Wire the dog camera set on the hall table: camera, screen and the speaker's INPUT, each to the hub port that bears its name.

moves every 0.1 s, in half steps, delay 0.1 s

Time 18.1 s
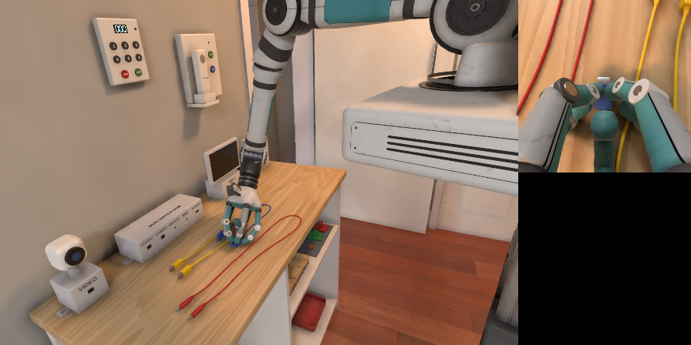C523 R469628425475576441470552580024t500486647i513496646m515520644r513483594l479491646e515487433

hold
Rm498495502l502503499
Rm496491501l509506500
Rm496490501
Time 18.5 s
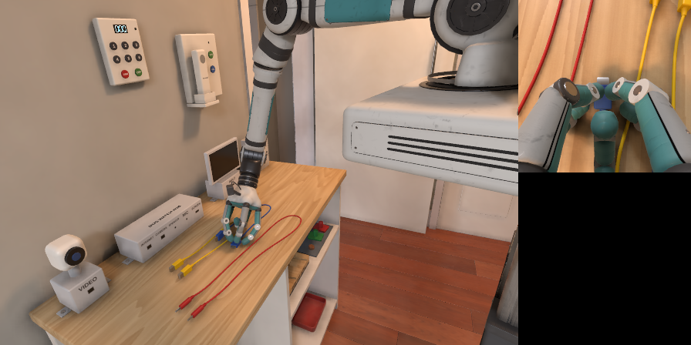C523 R469627426475576441470552580025t500486647i513496646m514521645r513483594l477490648e515487433

Rm494492500
Rm493493500
Rm491494499
Rm490495499
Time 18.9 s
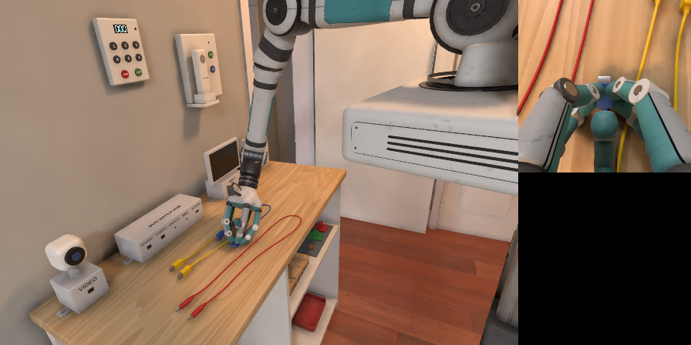C523 R469628425475576441470552580018t500486647i514496647m511511648r513483594l485492648e515487433

Rm488496498
Rm485496496
Rm486496496l503506498
Rl504507498
